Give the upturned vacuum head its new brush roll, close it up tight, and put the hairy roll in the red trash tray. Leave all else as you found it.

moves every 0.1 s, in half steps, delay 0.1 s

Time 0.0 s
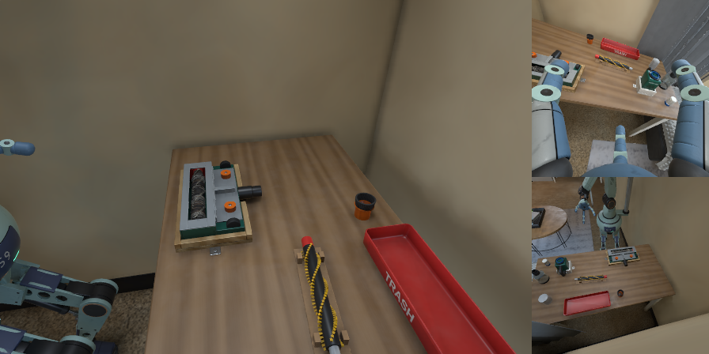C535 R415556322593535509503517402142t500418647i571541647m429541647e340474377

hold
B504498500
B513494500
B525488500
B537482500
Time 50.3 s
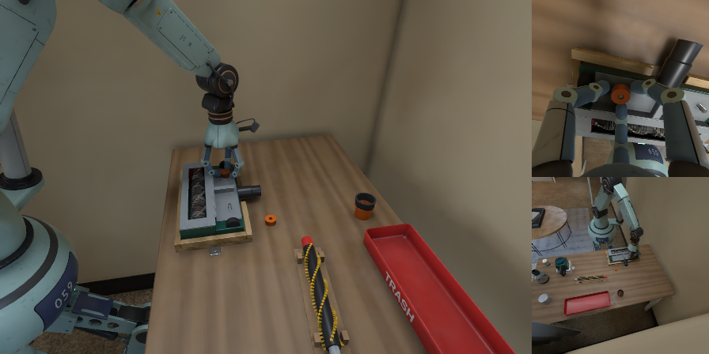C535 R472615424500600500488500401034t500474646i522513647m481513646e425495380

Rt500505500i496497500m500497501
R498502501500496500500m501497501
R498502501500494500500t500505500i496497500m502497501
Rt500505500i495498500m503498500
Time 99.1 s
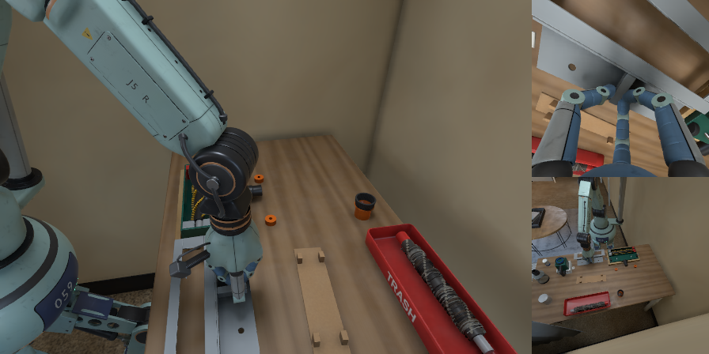C535 R487613333501600500482500598007t500485645i505508642m495508642e426490345

R486468587
R485476593
R483482594
R485486593500500500500
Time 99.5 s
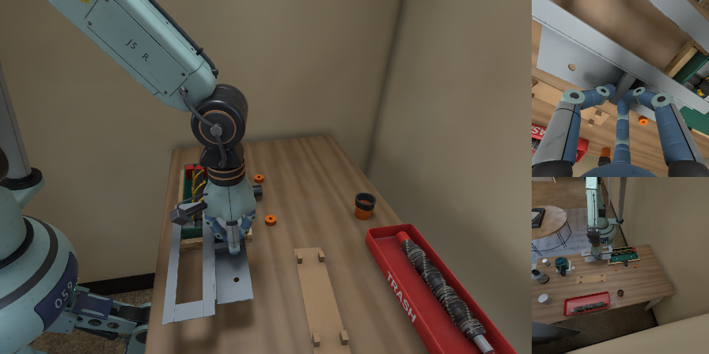C535 R484606352501600500482501598007t500485645i505508642m495508642e419485351

R487490591
R485494593
R484496595501498502500
R484500595
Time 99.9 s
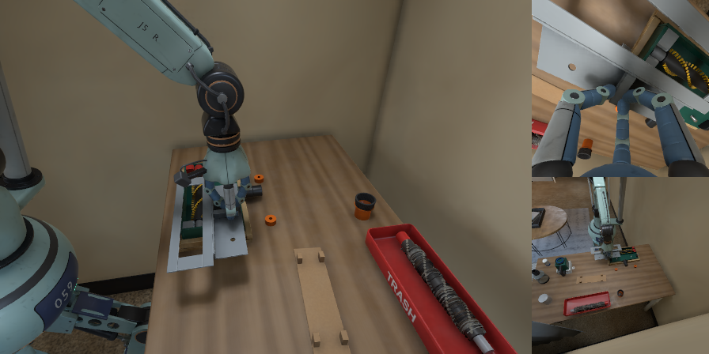C535 R481604372501600499482501598007t500485645i505508642m495508642e417484357

R485502593
R486506590
R486510587
R487516580
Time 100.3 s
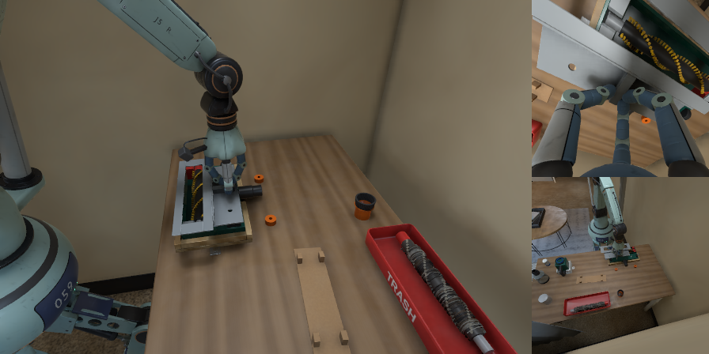C535 R478604393500600499482501598007t500485645i505508642m495508642e418486363

R489518560
R495518538
R497512518
R499504505
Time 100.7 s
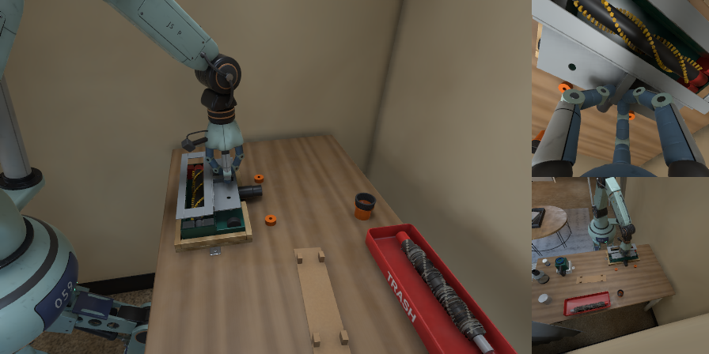C535 R476608407500600499482501598007t500485645i505508642m495508642e421489370

hold
hold
R502506499498500501500
R503512498499500503500
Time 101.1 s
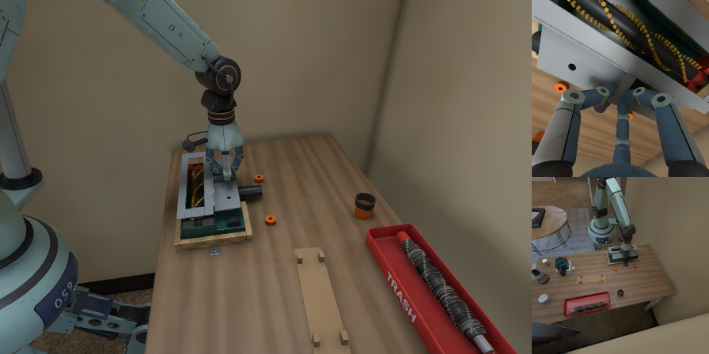C535 R475609408500600500482500598007t500485645i505508642m495508642e421489370

R504512500498500504500
R504512500
R503516501
R500516500
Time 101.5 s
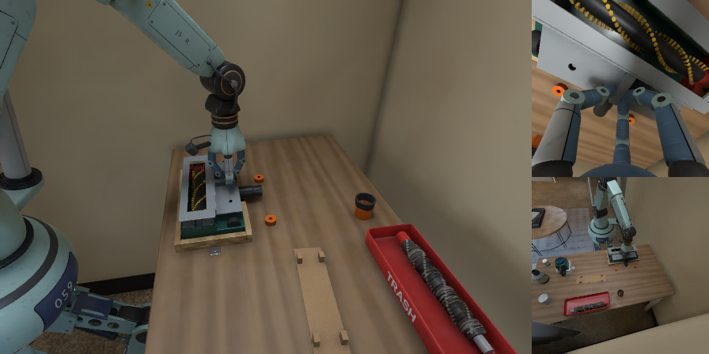C535 R476612408498600498482502598007t500485645i505508642m495508642e424491371

R499516498
R499516498
R500516500
R500516500
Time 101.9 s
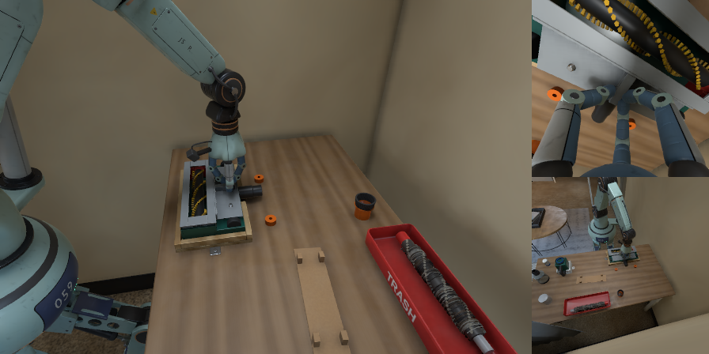C535 R476615407498600498481502598007t500485645i505508642m495508642e426492372

hold
R500502500
Ri472478471
hold
Rt500525485i477483480m523483479
Rt500509496i492493495m509493495
R500500500t500499500i501500500m499500500
R500498500t500497500i502501500m498501500
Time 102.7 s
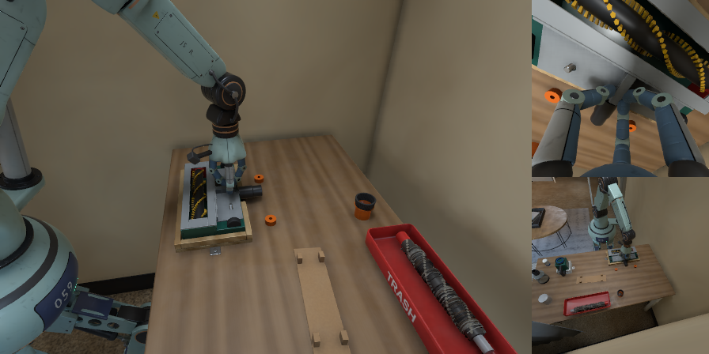C535 R476617407498600498482501598008t500484645i506509642m494509643e426493373

R500498500t500496500i504502500m496502500
R500496500t500491500i511504502m489504502
R500494500501498502500t500490500i513504503m487504503
R501482502501496502500t500494501i512503503m488503503
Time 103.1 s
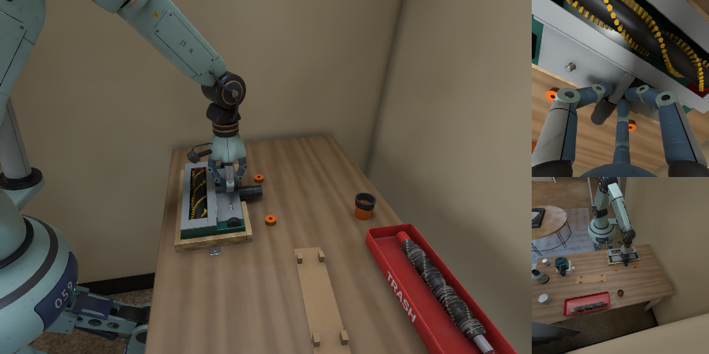C535 R476616407498600498481501598022t500477646i512512643m487511644e426493373

R504472507500492500500t500499501
R519468524500472500500i504500502
R535472544502448499500i503500501m498500501
R549486564502430499500
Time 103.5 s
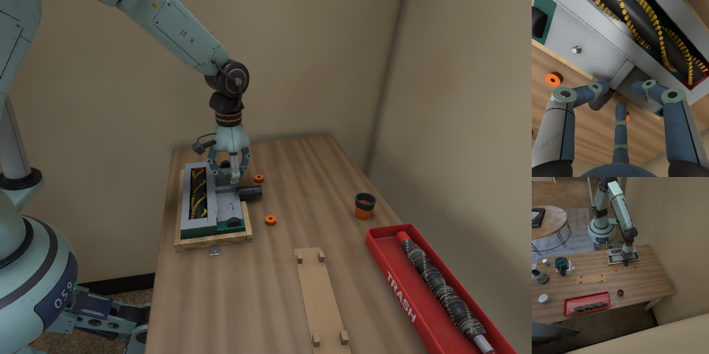C535 R479610411498600498466501594036t500473647i522513646m478514646e425492373

R555502574503420501500
R554520572504420500500m499500500
R550532566503424498500
R535536544503440498500
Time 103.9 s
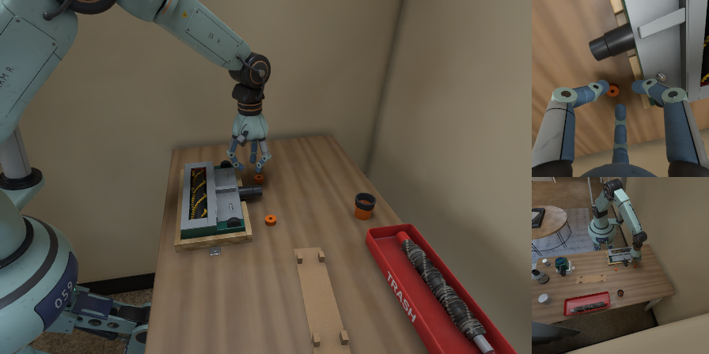C535 R491612426499600499419500559037t500474647i523513646m477513647e432501381

R520536526503456498500
R509522511501476497500
hold
R500500500502500499500
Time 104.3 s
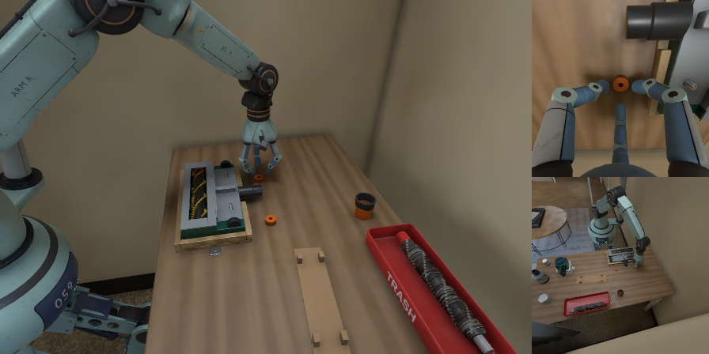C535 R495617432500600499406500535037t500474647i523513646m477514647e437509387

hold
hold
R498512501
R498524501
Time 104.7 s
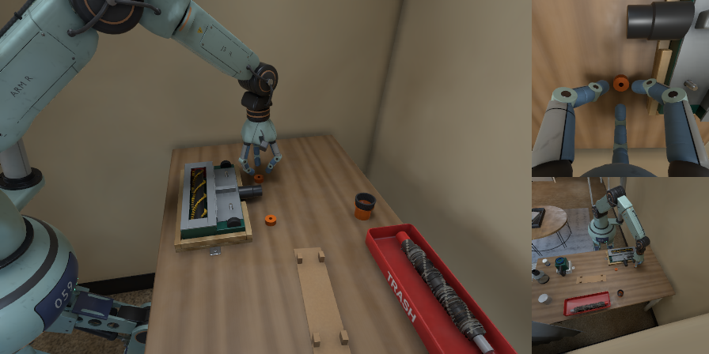C535 R495618432500600500406500535037t500474647i523513646m477514647e437509386

R498528501
R500528500
R500524500
R500516500
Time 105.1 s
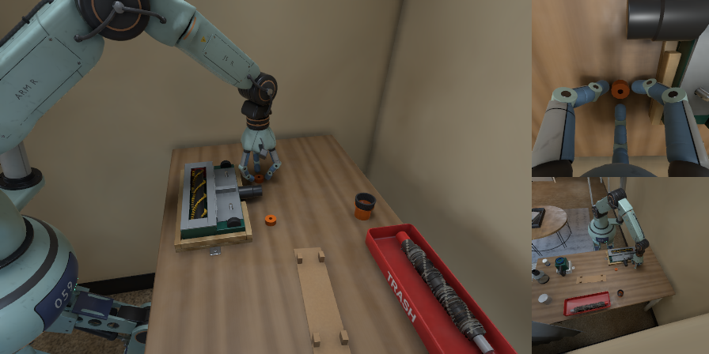C535 R495624432500600500406500535037t500474647i523513646m477514647e438511388

R500508500
hold
hold
Rt500505500i496498500m504497500
hold
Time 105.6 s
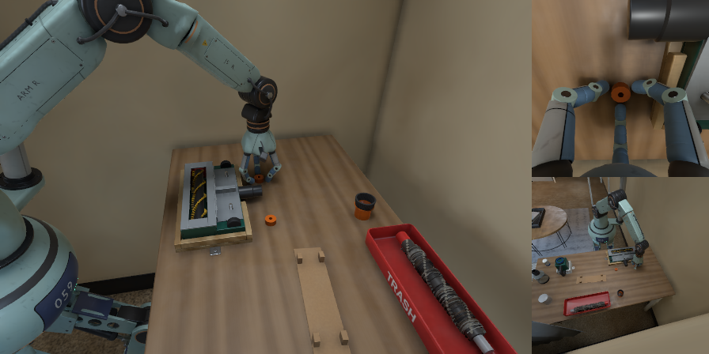C535 R495625432500600500406500535037t500474647i523513646m477514647e439512388

Rt500505500i496498500m504498500
Rt500505500i496498500m505498500
Rt500505500i496498500m504498500
Rt500505500i496497500m504497500
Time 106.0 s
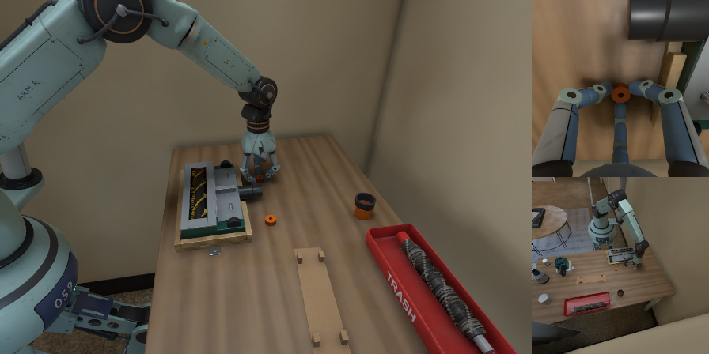C535 R495625432500600500406500535026t500480647i519511647m482511647e439512388

Rt500501499i499499499m501499499
Rt500507497i492495496m509495496
R500502500t500513493i484490491m516491491
Rt500517491i480488488m520488488
R500498500t500516492
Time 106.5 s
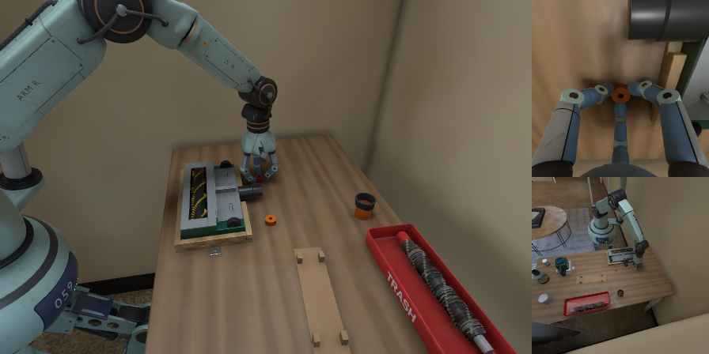C535 R495625432500600500406500535022t500482647i517510646m484510646e439512388

R500488500500498500500
R497474499500494500500
R494458497500478500500
R485444495500460500500
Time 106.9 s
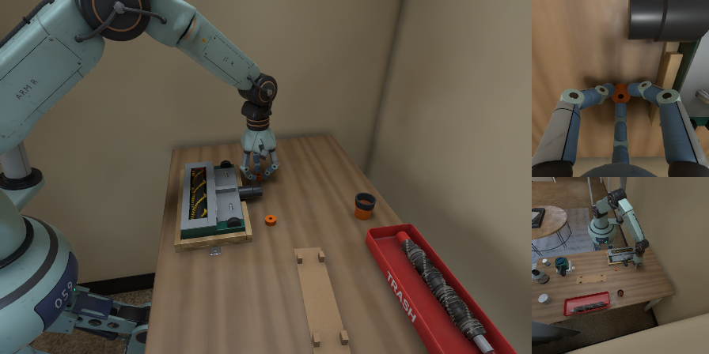C535 R495623432500600500406500533021t500483646i517510646m484510646e438511387

R464436486500442500500
R446438479500430500500
R433450472498426501500
R427468471499430503500
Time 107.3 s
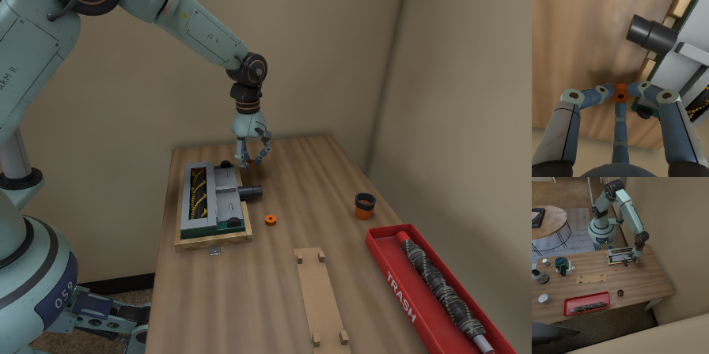C535 R487610429501600500400501493021t500483646i517510646m484510646e430500382

R437482477499444503500
R452492482499460503500
R475498489499478503500
hold
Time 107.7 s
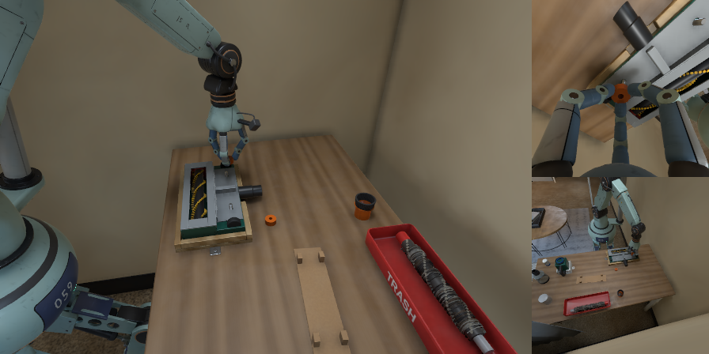C535 R474605424500600500413500451021t500483646i517510646m484510646e422491377

R500500500500500500500
hold
hold
R501516502
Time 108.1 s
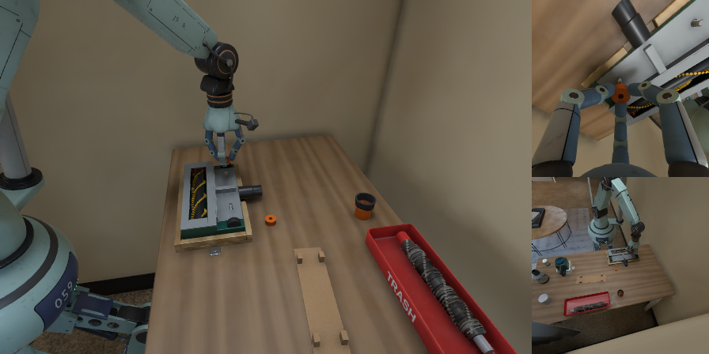C535 R473605423500600500414500449021t500483646i517510646m484510646e421491376

R502530503
R502532503
R501528502
R500524500
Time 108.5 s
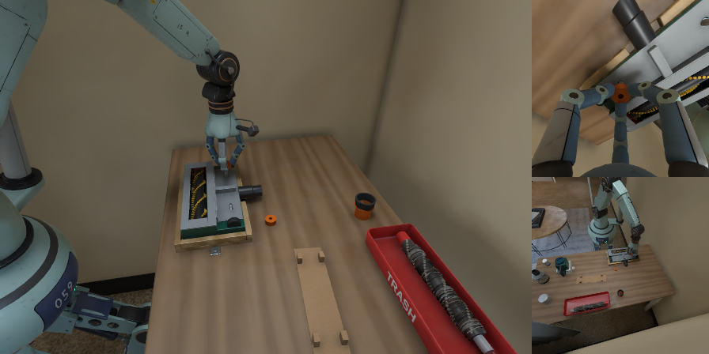C535 R473610424500600500414500449021t500483646i517510646m484510646e423493378

R500518500
hold
hold
hold
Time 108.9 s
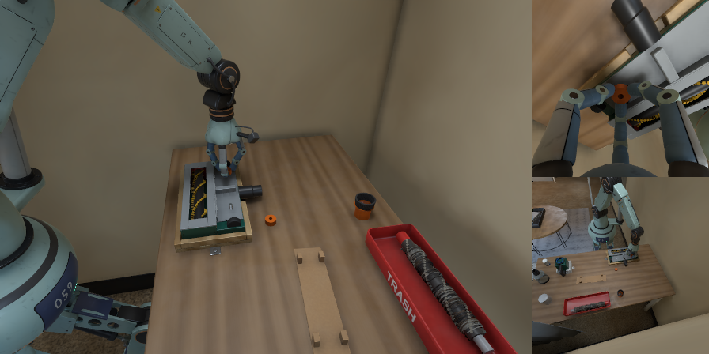C535 R473614424500600500414500449021t500483646i516510646m484510646e425494379

R501508502500502500500t500516492i481488489m520487488
R501514502500514500500
R501510502500554500500
R503504501499594498500
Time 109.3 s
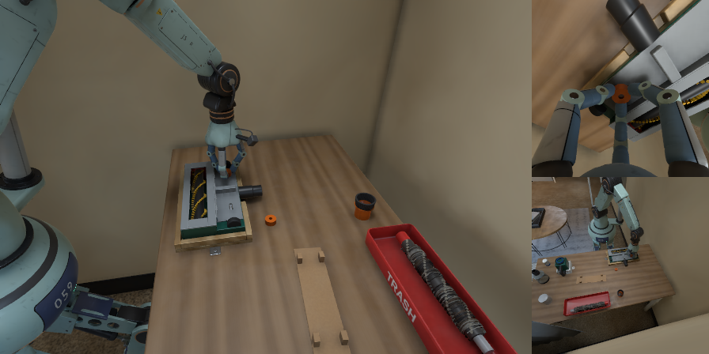C535 R473615424500600500410500457021t500483646i517511646m485511646e425495380

R503504501499616498500
R501504502499620498500
R501504502500620500500
R501504502500618500500i479488488m517485488
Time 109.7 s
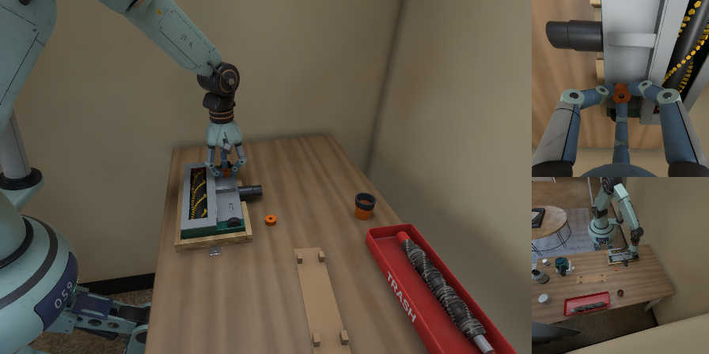C535 R473615424500600500408500540020t500483646i518510646m486511646e425495380

R501504502499618498500
R501504502499618498500
R501504502500620500500
R501504502500618500500i478490488m515485489
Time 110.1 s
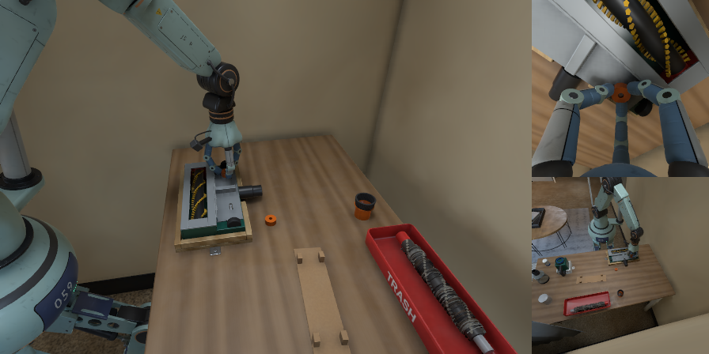C535 R473615424500600500473500596020t500482646i518509646m486510645e425495380

R501504502500620500500
R501504502500618500500
R501504502500618500500
R501504502499618498500
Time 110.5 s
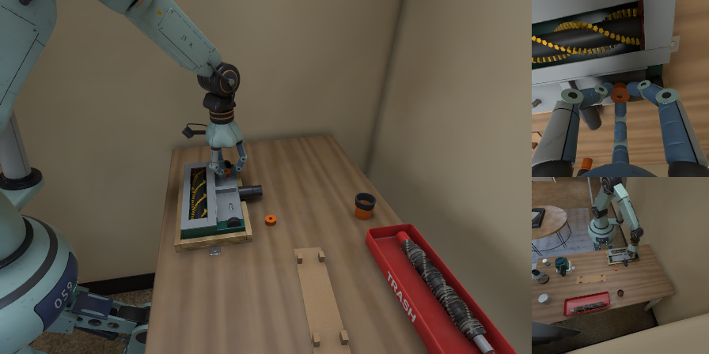C535 R473615424500600500558500582020t500481646i517509645m485508645e426495380

R501504502499620498500i480491489
R501504502500620500500
R501504502500620500500
R503504501499620498500
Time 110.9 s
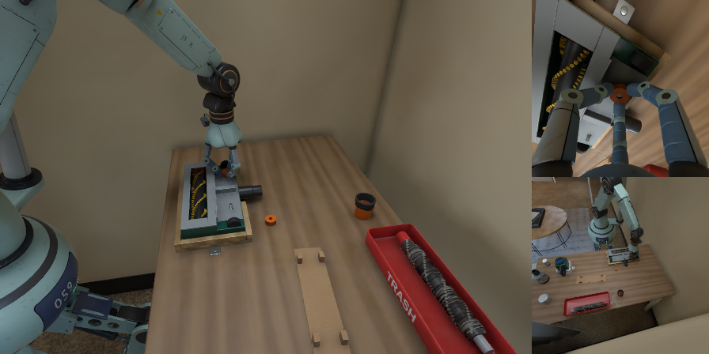C535 R473615424500600500600500507021t500481646i515510645m483508646e426495380

R501504502499620498500i483489490m519488488
R501504502499620498500
R501504502499618498500
R501504502499620498500t500518491i484488490m521489488
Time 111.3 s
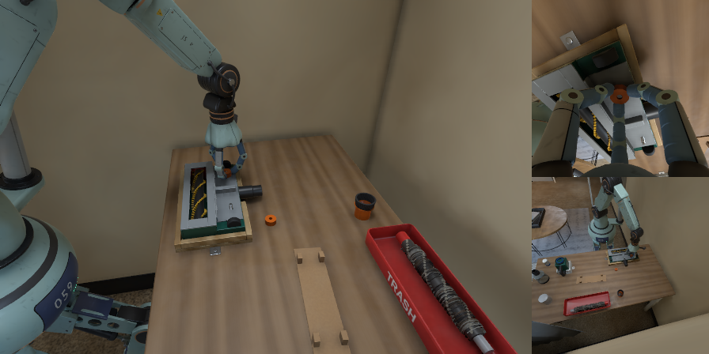C535 R473615424500600500567500426021t500482646i515510645m482508646e426495380

R501504502499618498500
R501504502499616498500
R501504502500620500500
R503504501500612500500
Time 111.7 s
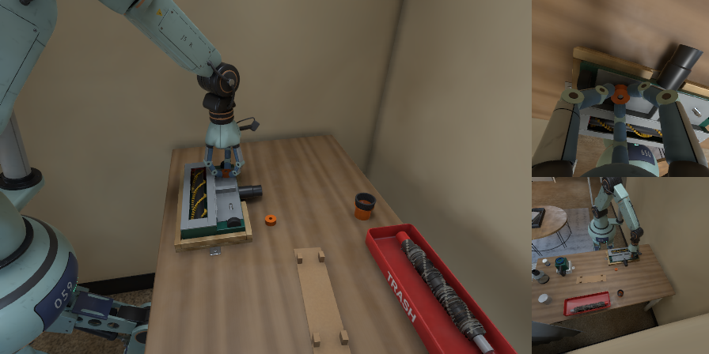C535 R473615424500600500485500401021t500483646i515511645m483509646e426495380

R503504501499570498500
hold
R501502502500504500500t500516492i483486489
hold
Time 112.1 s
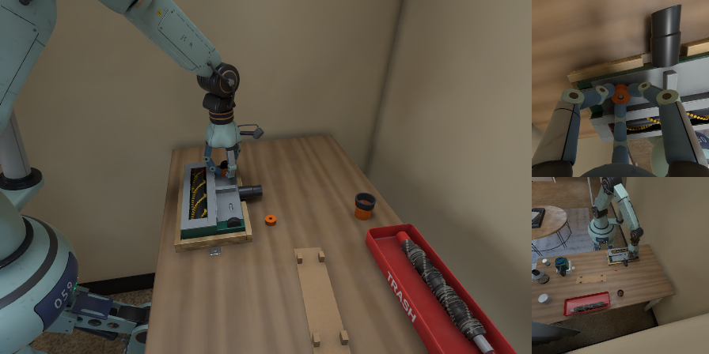C535 R473615424500600500446500416021t500483646i516511645m483510646e426495380

Rt500512494i486489492m515490491
Rt500504498i495497498m505496498
Rt500499500i501501500m499500500
R501500502t500497500i502502500m497501500
R501498502500492500500t500495500i504502500m496502500
R500494500500454500500
R498490497500414500500
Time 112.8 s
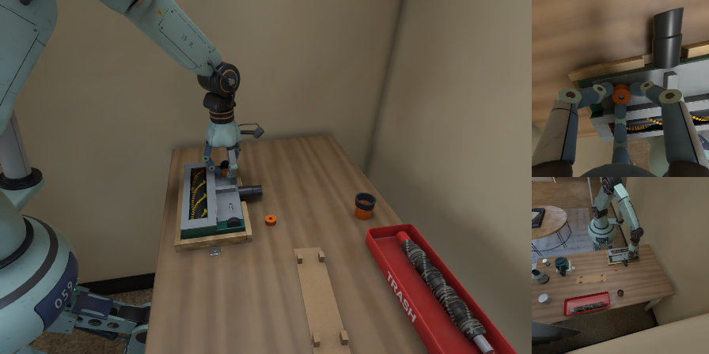C535 R473615424500600500452500412029t500479646i519513646m480512646e425495380

R496492498500396500500t500497500i501500500
R497496499501392502500i501499500
R500500500501390502500t500497501i502499501
R502500499500390500500
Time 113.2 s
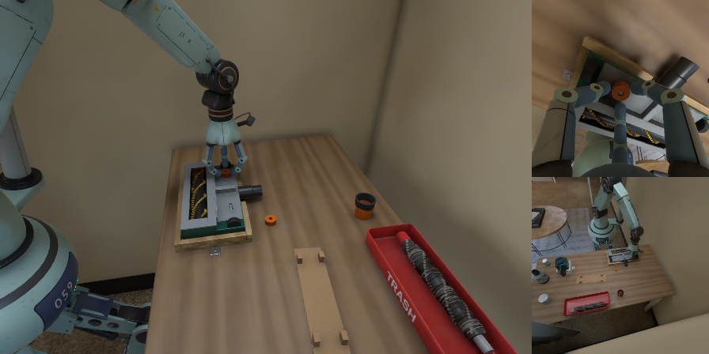C535 R473614424500600500528500404033t500476646i521513646m479512646e425494379

R500500500500392500500m499501501
R500500500501390502500m499501500
R500500500501392502500
R500500500500392500500
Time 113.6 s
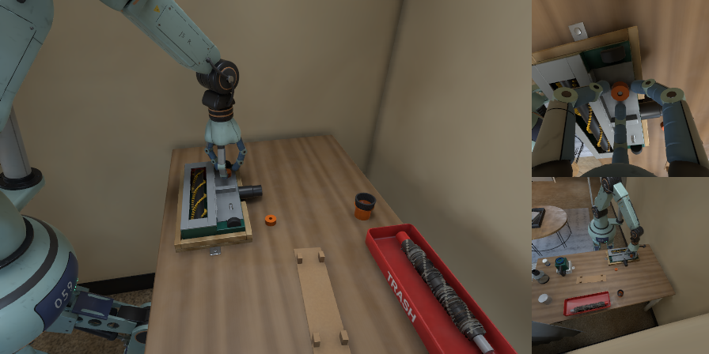C535 R473614424500600500590500456035t500474647i522513647m478513647e425494379

R500500500500390500500
R500500500501390502500
R500500500501392502500
R500500500500390500500
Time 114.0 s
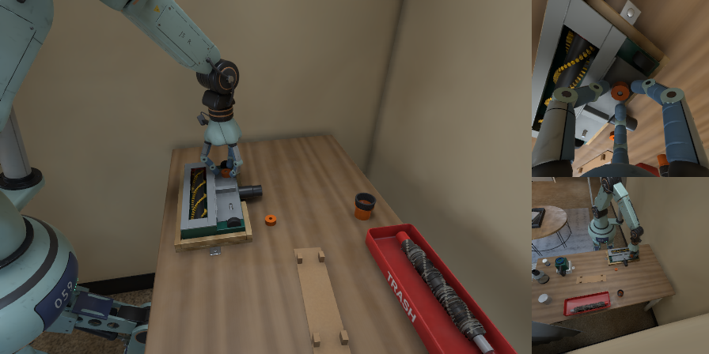C535 R473614424500600500593500536036t500474647i522513647m478513646e425494379

R500500500500390500500
R500500500500390500500
R500500500501392502500
R500500500501392502500
